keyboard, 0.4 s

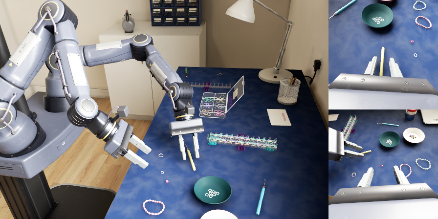R -94 551 672, 71 71 -7, -9 -1 -100, 56. L 48 637 771, 9 77 -64, -99 0 -14, 34. Camera 662, -3 50 86, 100 6 0

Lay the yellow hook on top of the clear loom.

L> f7 s1 x27
